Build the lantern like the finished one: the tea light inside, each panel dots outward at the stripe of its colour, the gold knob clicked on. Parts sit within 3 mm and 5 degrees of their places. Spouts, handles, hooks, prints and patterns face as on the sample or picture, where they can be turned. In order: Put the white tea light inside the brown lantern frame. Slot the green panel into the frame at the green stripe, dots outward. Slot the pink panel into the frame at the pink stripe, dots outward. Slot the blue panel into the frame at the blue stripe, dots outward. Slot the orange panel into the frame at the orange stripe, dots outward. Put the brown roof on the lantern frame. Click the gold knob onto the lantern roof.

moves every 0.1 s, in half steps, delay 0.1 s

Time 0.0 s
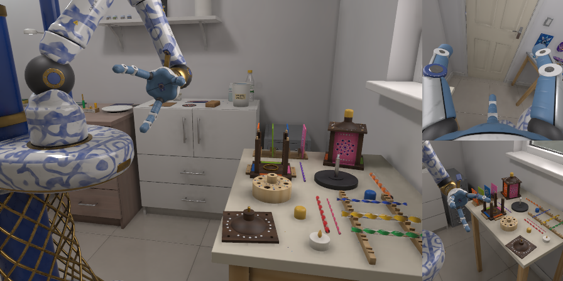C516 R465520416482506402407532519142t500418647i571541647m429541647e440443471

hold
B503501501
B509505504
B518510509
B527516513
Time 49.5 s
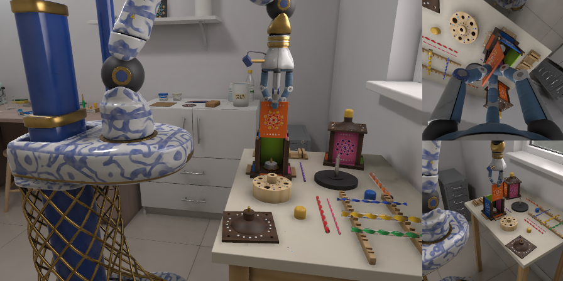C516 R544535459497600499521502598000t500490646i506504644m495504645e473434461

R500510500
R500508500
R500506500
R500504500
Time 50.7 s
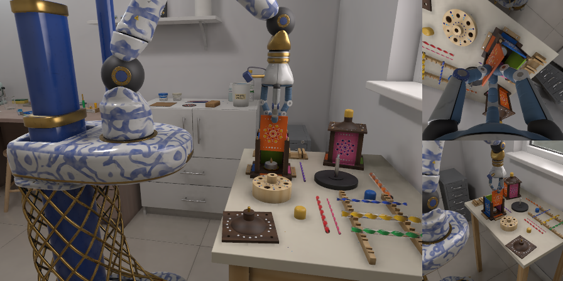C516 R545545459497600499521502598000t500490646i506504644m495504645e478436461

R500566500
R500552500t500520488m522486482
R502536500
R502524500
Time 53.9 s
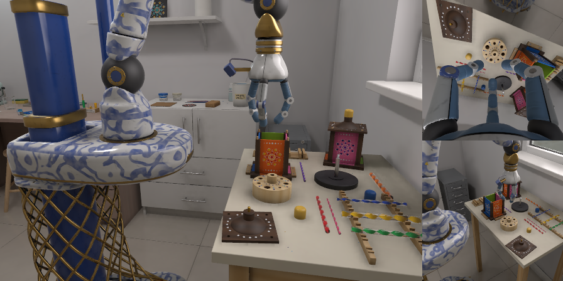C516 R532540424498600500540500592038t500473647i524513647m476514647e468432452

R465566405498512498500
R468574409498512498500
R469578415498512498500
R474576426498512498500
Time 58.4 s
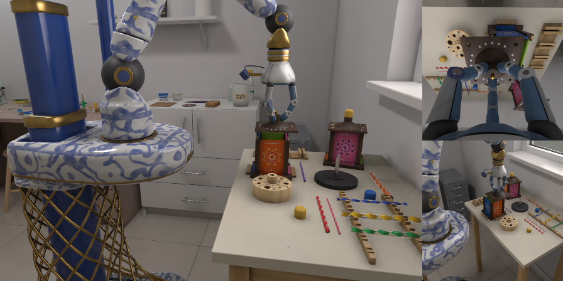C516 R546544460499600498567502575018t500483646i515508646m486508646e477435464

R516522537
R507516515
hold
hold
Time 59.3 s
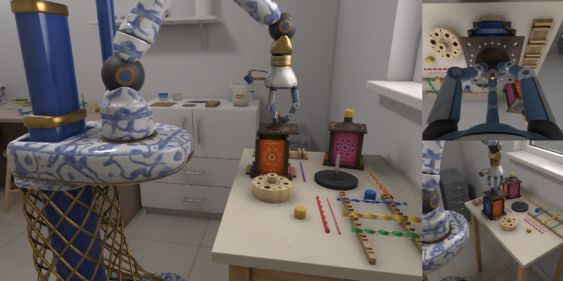C516 R549547467500600499567501574018t500483646i515508646m486508646e481438468

R490504502
R488504503502500500500
R488504501i479487486m519488488
R490504500
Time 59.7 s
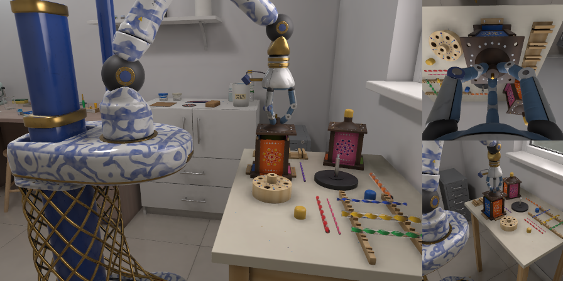C516 R548548467500600499567500574018t500483646i515508646m486508646e480438468

R492506500500500502500
R494508501
R498510500
R500510500
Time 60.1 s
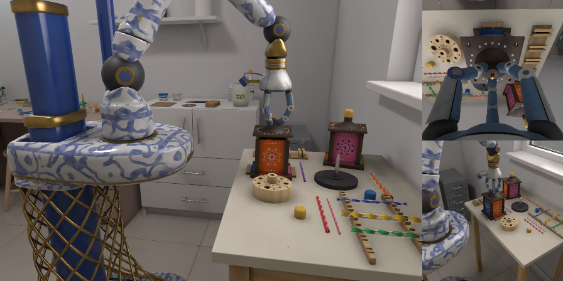C516 R545550467499600500568500574018t500483646i515508646m485508646e479437468

R500508500
R500508500
R500506500
R500506500
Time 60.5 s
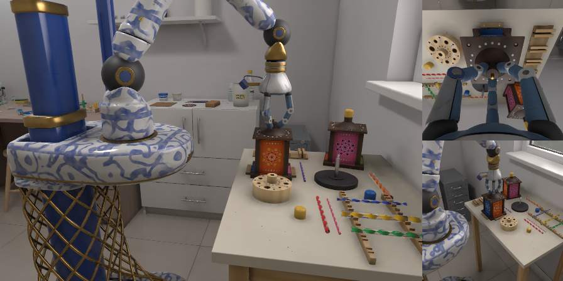C516 R545552467499600500567500574018t500483646i515508646m485508646e481438468

R498506500
hold
hold
R500502500t500514493i482488488m518490490
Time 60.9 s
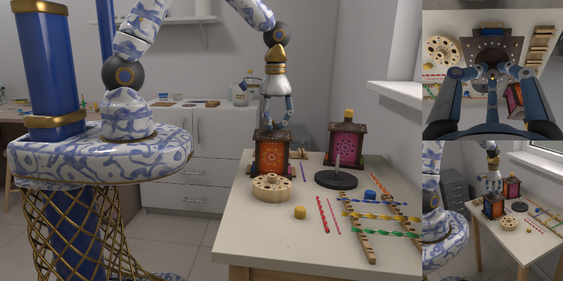C516 R545553467499600500567500574019t500483646i515508646m485508646e481438468

R500504500t500507497i491494495m508495496
Rt500499500i500500501m500500501
Ri501501500m499500500
Rt500498500i501501500m499501500
Rt500498500i501501499m498501499
Rt500496500i503502500m497502500
Rt500493500i508504500m493505500
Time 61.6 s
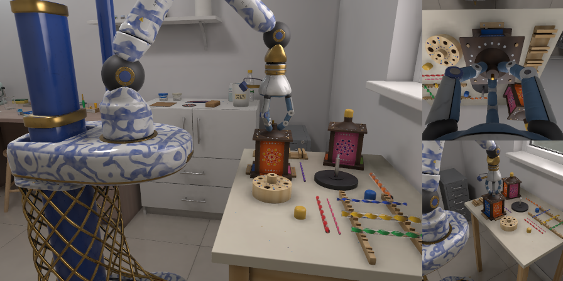C516 R545553467499600500567500574023t500480646i517510646m483509646e481439468

Ri508504500m493504500
Ri505503500m495503500
R500488500i501501500
R500472500t500499501
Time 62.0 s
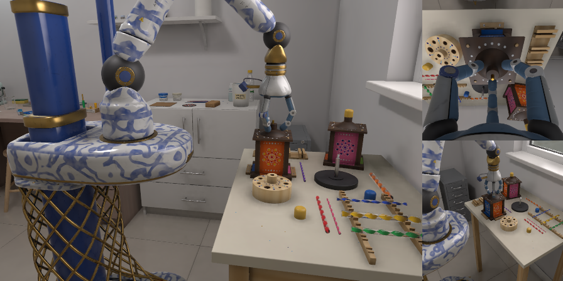C516 R545553467499600500567500574038t500473646i524513646m477513646e481439468

R500454492500496500500
R499442478500492500500
R501448449500486500500
R501472412500480500500
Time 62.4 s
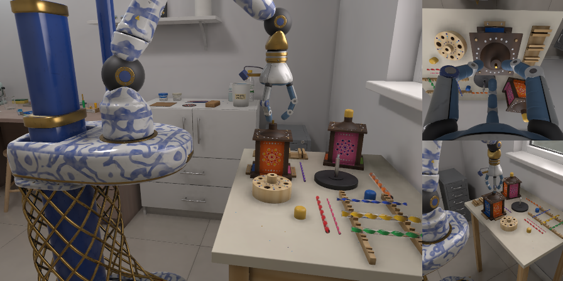C516 R546545466500600500565500576039t500472647i523514646m476514646e477436466

R504500389500476500500
R507520382500476498500
R505536384498476498500
R504544389498476500500
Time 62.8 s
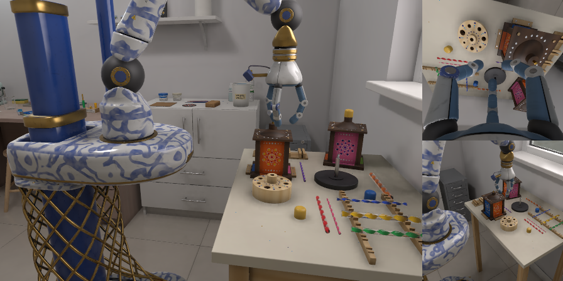C516 R546544442500600501551499586039t500472647i523514646m476514646e478436459

R505550390498476500500
R505556392498476498500
R506564396498476498500e549536452
R505570403498476498500e551542450
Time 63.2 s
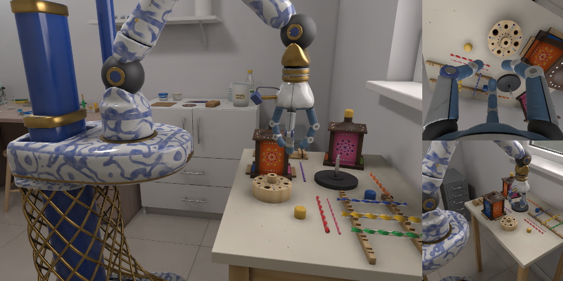C516 R547555419499600501535499594039t500472647i523514646m476514646e487441449

R504574417498478498500
R504572436498480498500
R503562456498484498500
R502548479500490498500
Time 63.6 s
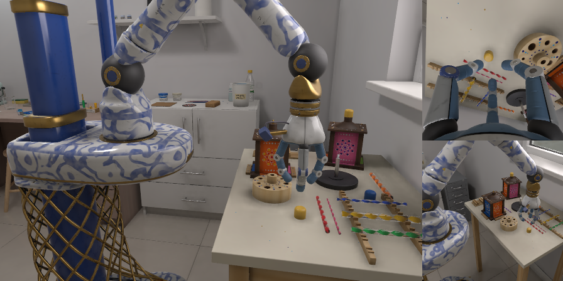C516 R548570403499600501520499598039t500472647i523514646m476514646e497451438

R500528492500494498500
hold
hold
hold
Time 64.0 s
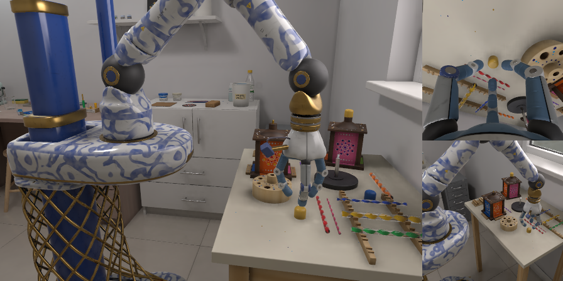C516 R548576401500600501516499599039t500472647i523514646m476514646e500455434

hold
R503514503
R503528505
R503538503498500500500
R500538500t500504500i498499501m501499501
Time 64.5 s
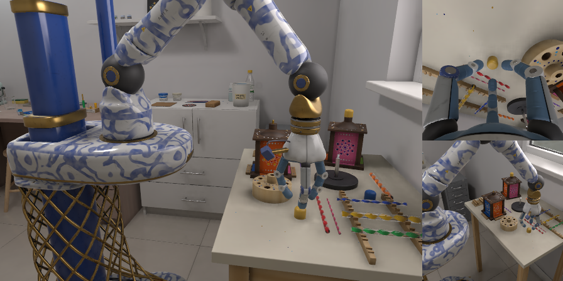C516 R548578402500600501516499599039t500472647i523514646m476514646e501456434

R500530500t500506500i497498501m503498501
R500522500i496498500m504498500
R500512500t500506500i495497500m505497500
Rt500506500i495497500m505497500
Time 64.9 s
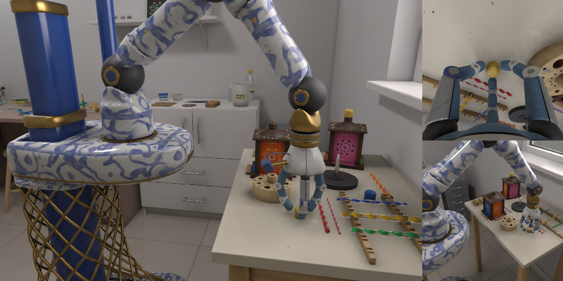C516 R548585402500600500516500599032t500478647i521512647m478512647e504460433

Rt500506500i495497500m505498500
Rt500506500i495497500m505497500
Rt500502499i497498499m503499499
Rt500505497i493496496m507496496
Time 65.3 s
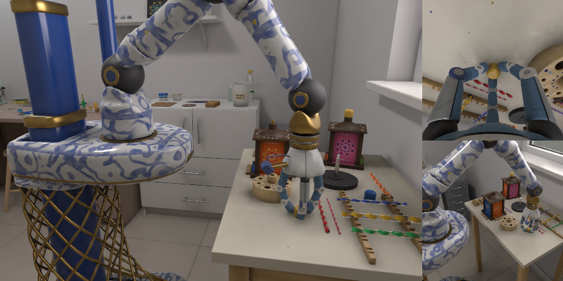C516 R548586402500600500516500599022t500483648i517510648m482510647e504460433

Rt500507496i490494495m509494495
Ri491495495
Rm509495496
Rm509496496
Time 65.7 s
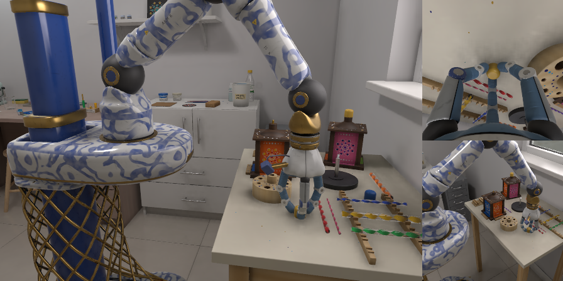C516 R548586402500600500516500599021t500484647i516509647m483509647e504460433

hold
hold
R500480500t500514493i483490490m518490490
R499458504t500523487i472483480m529484480
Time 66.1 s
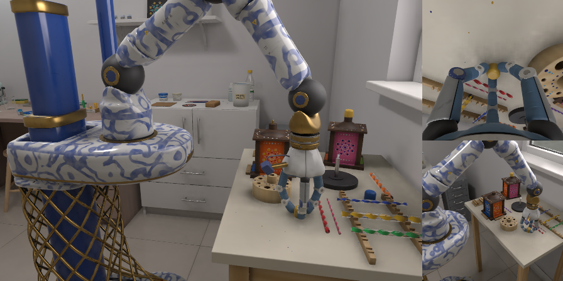C516 R548586402500600500516500599020t500484647i516509647m483510647e504460433

R497434523t500529481i465480471m535480471
R496416546500502500500
R495408571e456442559
R494410587502504502500t500527482e451446566
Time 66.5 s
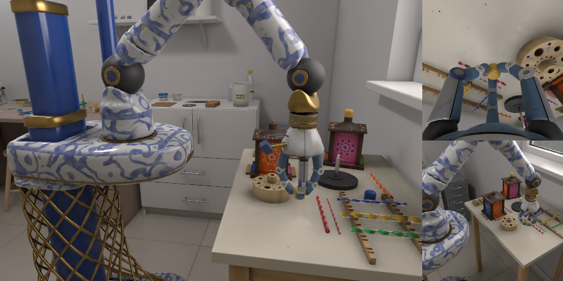C516 R548573406500600500516500599018t500486646i515509646m484509646e498452438

R495418599
R494424606
R493430610500502500500
R492434614500504502500
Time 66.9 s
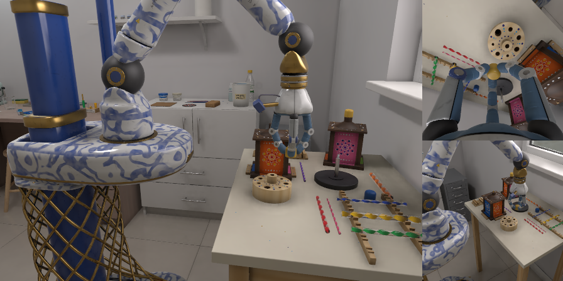C516 R547555426500600500518500598018t500486645i515509646m484509646e487441451

R493440618
R493448618502502502500
R494462612
R494474602502502500500
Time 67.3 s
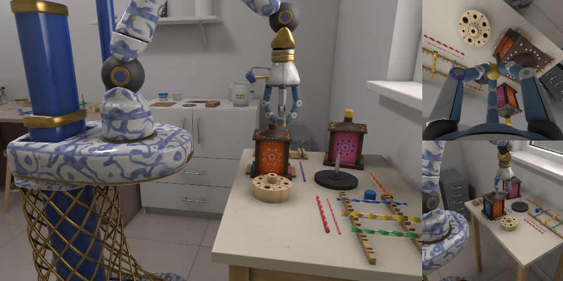C516 R546542450500600499520500598018t500486645i515509646m484509646e477435459

R495494573
R497510544
R500514518
Rt500526483i466479471m535481472
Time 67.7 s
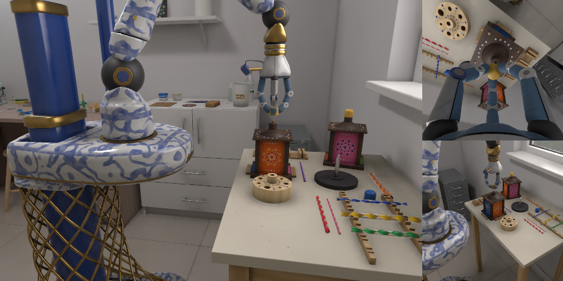C516 R545540466501600500521500598018t500486645i515509646m484509646e474435463

R500500500
hold
hold
R500504498
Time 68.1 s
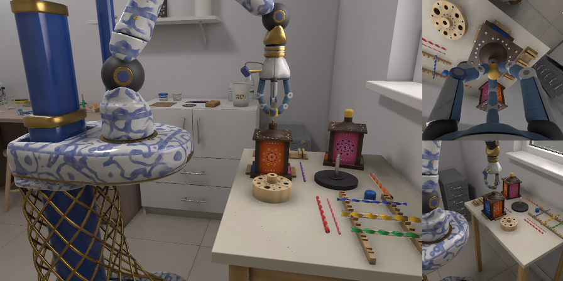C516 R545541467501600500521500598018t500486645i515509646m484509646e475435464

R500510498500502502500
R500512500
R500510502500500500500
R498510500
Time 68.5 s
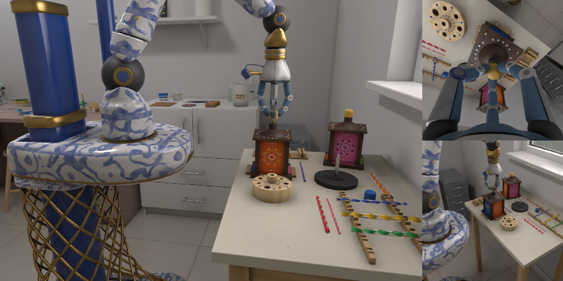C516 R545543467500600500522500598018t500486645i515509646m484509646e476435464

R500512500
R500512500
R500510500
R500510500
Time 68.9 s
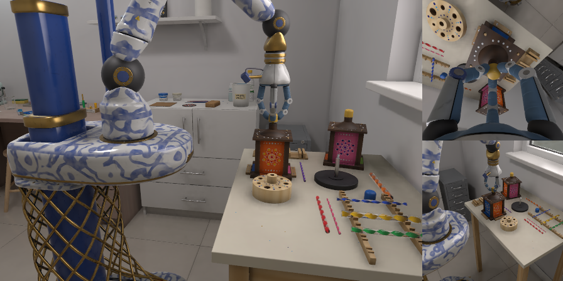C516 R545546467500600500522500598018t500486645i515509646m484509646e477436464

R500510500
R500508500
R500500500
hold
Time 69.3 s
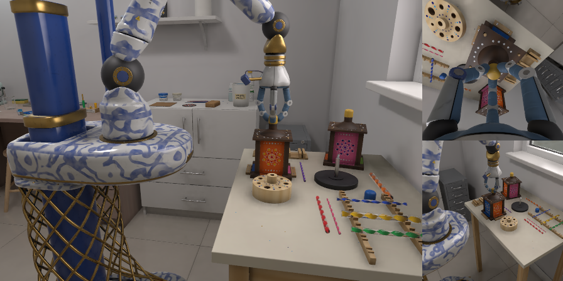C516 R545547467500600500522500598018t500486645i515509646m484509646e478436464

hold
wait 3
R500506500
R500514500i465480471m536482471
R500520500
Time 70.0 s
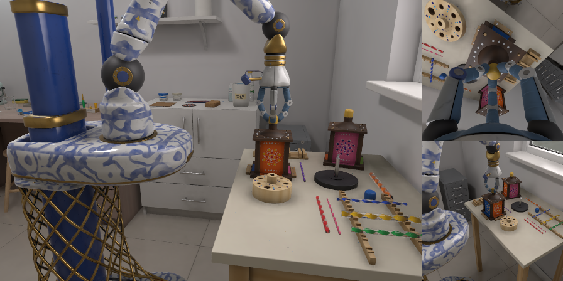C516 R545547467500600500522500598018t500486645i515509646m484509646e478436464

R500524500
R500530500t500527483i466480472m534480473
R500534500
R500534500
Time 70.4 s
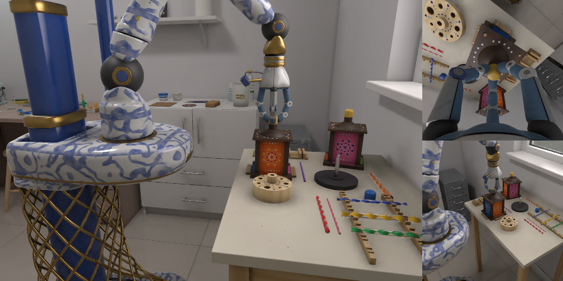C516 R545548467501600501522499598018t500486645i515509645m484510645e478436464

R500534502
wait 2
R500526502
R500520500
R500512500
R500506500
